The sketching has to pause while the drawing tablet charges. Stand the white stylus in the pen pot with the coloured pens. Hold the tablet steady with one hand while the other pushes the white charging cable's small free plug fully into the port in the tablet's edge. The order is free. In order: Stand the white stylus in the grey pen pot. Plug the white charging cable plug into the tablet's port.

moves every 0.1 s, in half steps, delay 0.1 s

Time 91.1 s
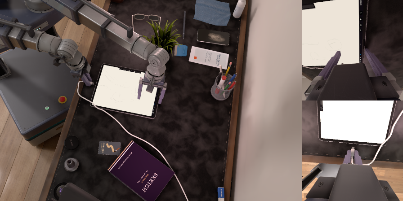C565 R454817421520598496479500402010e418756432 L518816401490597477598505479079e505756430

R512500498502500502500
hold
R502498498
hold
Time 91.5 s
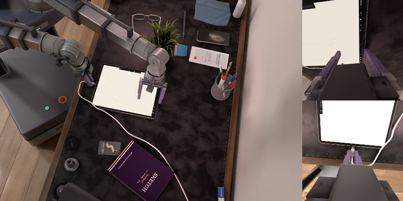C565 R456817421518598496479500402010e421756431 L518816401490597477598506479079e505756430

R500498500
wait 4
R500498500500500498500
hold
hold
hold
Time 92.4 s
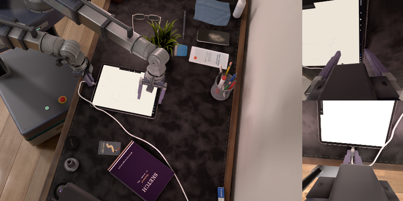C565 R456817421519598497479501402010e420756431 L518816401490597477598506479079e505756430

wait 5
R504498499
R510498497
R513498496498500500500
R515498496498500498500
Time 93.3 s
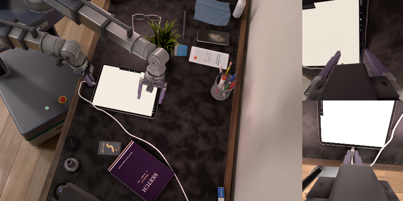C565 R457817421519598497479501402010e421756431 L518816401490597477598505479080e505756430

R517498496 L494500501
R517498496
R517496494499500494500 L492500501
R519496494 L490500501
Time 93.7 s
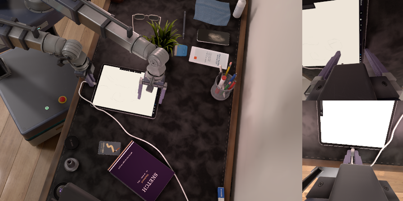C565 R457817421519598496479500402010e422756431 L519816401490597477598505479080e505756430

hold
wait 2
R519496494
hold
R521496495
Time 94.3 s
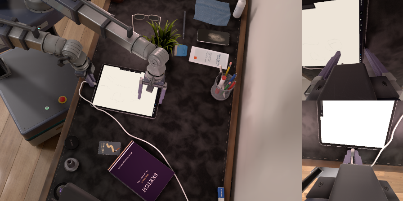C565 R458817421519598496479500402010e422756431 L519816401491597476598504479080e505756430

hold
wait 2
R519496494
R519496494499500492500
R521496495 L486500502
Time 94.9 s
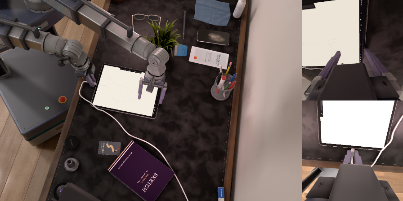C565 R458817421519598496479500402010e423756431 L519816401491597476598504479080e505756430

R521496495
hold
R519496494
hold
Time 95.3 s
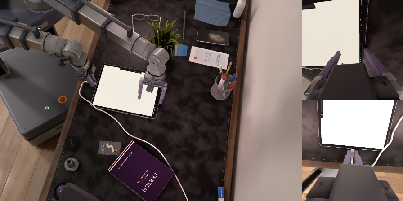C565 R459817421519598496479500402010e423756431 L519816401491597476598504479080e505756430

hold
R519496494
hold
R521496495
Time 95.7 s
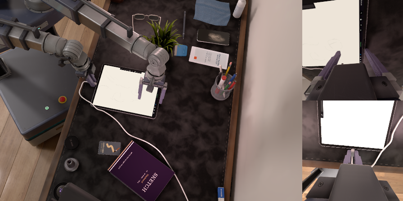C565 R459817421519598496479500402010e423756431 L519816401491597476598504479080e505756430

L484500502
R521496495
hold
hold
hold
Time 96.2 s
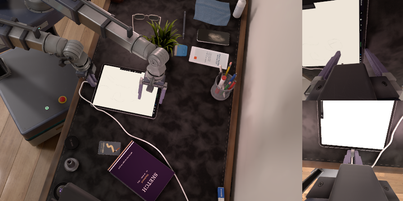C565 R459817420519598496479500402010e423756430 L519816401491597476598504479080e505756430

R513498496499500496500 L488500502
R508498497500500498500 L490500501
R504500499500500500500 L492500501
R502500498500500502518 L494500499
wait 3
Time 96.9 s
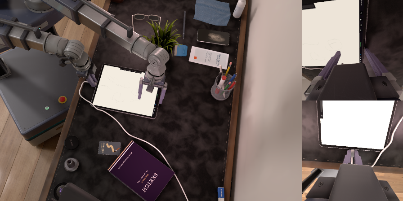C565 R459817420518598496479500402010e424756430 L519816401491597476598504479080e505756430

hold
L496500499
hold
hold
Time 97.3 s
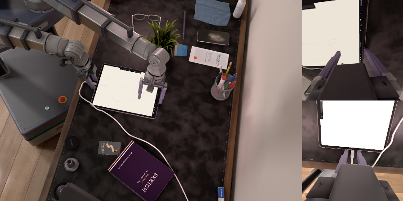C565 R459817420518598496479500402028e424756430 L519816401490597477598505479080e505756430

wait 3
R498498500 L496498499
R498490500e498492500 L496490499e494492501
R500476500e498478500 L496476499e494478501
R500460500e500462500 L496460499e496462501
R498446500e496456499 L498446500e499456504
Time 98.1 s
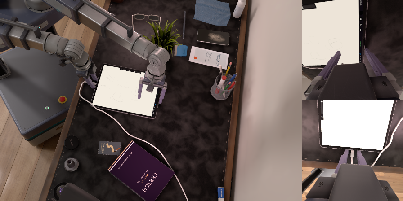C565 R459816420518598496479500402028e424754430 L519816401490597477598505479080e505754430

R498436500e492452501 L500436500e501452506
R498438500e494452501 L500438500e501452506
R498438500e496454499 L500438500e500454502
R498440500e498454500 L498442500e498454500
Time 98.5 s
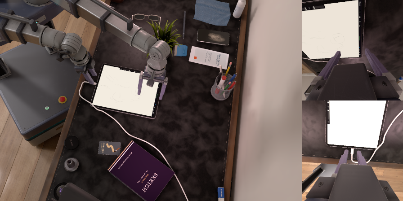C565 R459806420520598496479500402028e423744431 L518805401489596475598505479079e505744431

R500440500e498454500 L498442500e498454500
R500440500e498454500 L498440500e500454500
R498444500e500454498 L500444500e500454500
R498454500e504454499 L500454500e499454494
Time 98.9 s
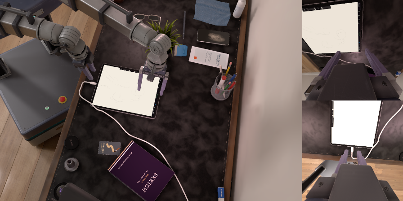C565 R460796420520598496479500402028e423734431 L518795401489596475598505479079e505734431

R498472500e504472499 L500472500e499472494
hold
hold
hold
